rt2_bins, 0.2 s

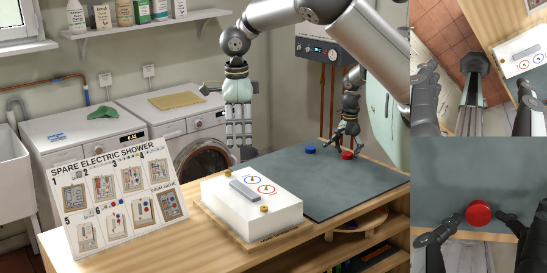R 29 -730 39, 2 -1 -100, 73 -69 2, 55, tips 0 -37 145, 23 99 133, 0 35 147, -23 101 131. L 483 -29 440, 0 0 -100, 0 -100 0, 126, tips 0 76 145, 23 -74 147, 0 -74 147, -23 -74 147. Base. Camera 482 1117 903, 7 -92 -38, -100 -5 -6

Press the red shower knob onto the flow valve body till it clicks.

0 128 128 126 128 128 128 165 128 133 128 128 128 128 128 123 128 128 128 128 128 128 128 128 128 128 0 128 128 128 128 128 128 128 128 128 128 128 128 128 128 128
